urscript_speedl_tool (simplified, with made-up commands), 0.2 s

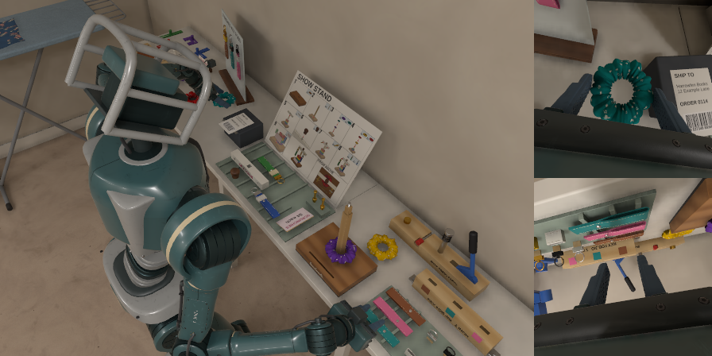R 260 1056 520, 71 51 49, -58 1 82, 40. L -179 1047 1430, 63 75 21, 32 0 -95, 83. Base. Camera 1932, 0 72 69, 100 1 0

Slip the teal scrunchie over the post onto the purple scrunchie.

right: speedl(in_tool([0.000, 0.000, 0.000, 0.00, 0.00, 0.00]), a=5)
right: rq_move(162)
left: speedl(in_tool([0.179, 0.115, -0.163, -0.14, -0.01, 0.11]), a=5)
left: rq_move(63)
set_base([0.000, 0.000, 0.00])
